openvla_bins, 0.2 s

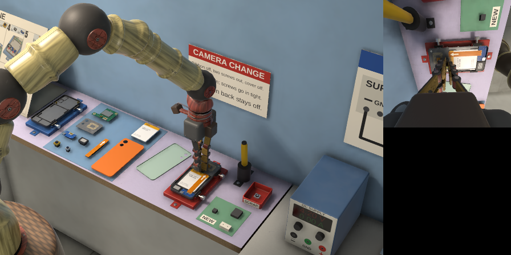R 23 106 1841, 0 78 62, -56 51 -65, 4. Camera 1280, 0 -78 -62

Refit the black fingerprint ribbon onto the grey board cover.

128 129 128 128 128 129 28
